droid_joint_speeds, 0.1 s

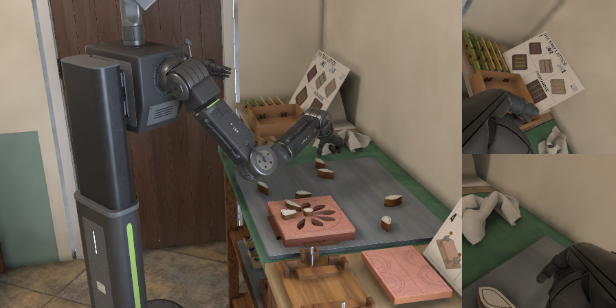R joints 16 32 -1 91 34 -65 29, 576 -345 84, 12 33 -94, 94 -35 0, 31, tips 13 9 105, 13 69 105, 5 37 62, -9 34 55, -18 33 49. L joints 24 39 -19 126 -137 55 -69, 539 110 323, 34 -93 -15, -87 -37 33, 81, tips 13 10 103, 18 -89 104, 3 -89 105, -11 -90 102, -24 -88 86. Torso joints 788. Base. Camera -930 -1348 811, 66 65 -38, 69 -72 -3

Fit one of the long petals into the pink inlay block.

[0.09, -0.30, -0.25, -0.18, -0.35, 0.18, 0.12, 0.61, 0.000, 0.000, 0.000, 0.000, 0.000, 0.000, 0.000, 0.000, 0.000, 0.000, 0.000, 0.000, 0.000, 0.000, 0.000, 0.00, 0.00, 0.00, -0.01, 0.00, 0.00, 0.00, 0.00, 0.000, 0.000, 0.000, 0.000, 0.000, 0.000, 0.000, 0.000, 0.000, 0.000, 0.000, 0.000, 0.000, 0.000, 0.000, -0.001, 0.000, 0.000, 0.00]
